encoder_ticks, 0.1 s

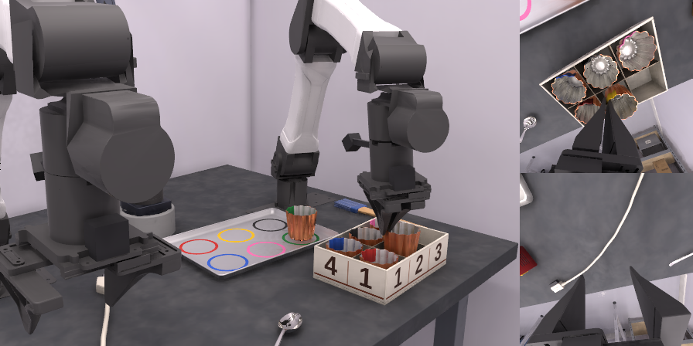R joints 1 26 72 83 91 0, 398 -294 121, -3 -1 -100, -3 100 -1, 75. L joints 23 24 86 69 95 -9, 384 186 78, 7 7 -99, 54 84 10, 4. Camera 878 -463 386, -74 61 -27, 64 77 0
2065,2349,2868,2993,3081,2047,75,2313,2317,3022,2828,3133,1941,4

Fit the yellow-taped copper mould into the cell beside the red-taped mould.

2065,2349,2868,2993,3081,2047,75,2311,2312,3058,2790,3133,1937,0
